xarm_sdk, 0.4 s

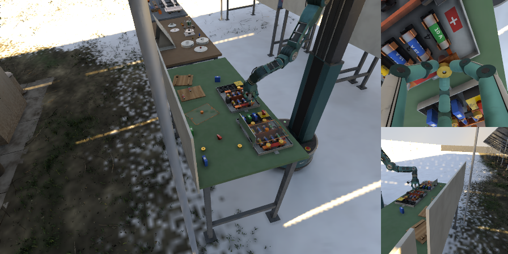R 515 121 904, -5 9 -99, -52 85 11, 21, tips 0 -19 151, 16 9 151, -16 9 152. Base. Camera 1143 1260 1890, -11 -72 -69, -97 24 -9
arm.set_servo_cartesian([515.2, 121.2, 903.6, 173.8, 0.1, -148.6])
arm.set_gripper_position(120)
arm.move_thumb(0.0, -19.3, 151.3)
arm.move_index(16.0, 9.2, 151.0)
arm.move_middle(-16.1, 9.3, 151.6)
base.move(0.0, 0.0, 0.0)

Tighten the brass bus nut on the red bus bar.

arm.set_servo_cartesian([515.9, 121.3, 904.4, 173.8, 0.2, -204.6])
arm.set_gripper_position(30)
arm.move_thumb(0.0, -9.7, 146.8)
arm.move_index(4.4, 2.7, 144.4)
arm.move_middle(-2.4, 1.2, 144.0)
